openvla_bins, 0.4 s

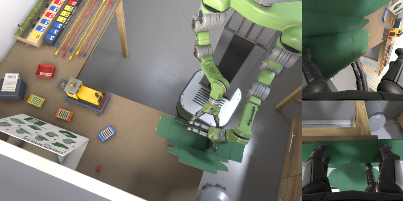R 297 139 1484, -22 85 48, 94 32 -12, 126, tips 19 -74 147, 18 74 147, -18 75 146, -18 -74 147. L 246 186 1425, -71 9 70, -61 -57 -55, 126, tips 18 101 127, 18 -100 130, -18 -104 127, -18 103 128. Base. Camera 2281, 2 -38 -92

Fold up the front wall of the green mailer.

137 94 116 116 124 129 255 128 128 128 128 128 128 128 127 129 128 128 128 128 128 128 128 128 128 255 128 128 128 128 128 128 128 128 128 128 128 128 128 128 128
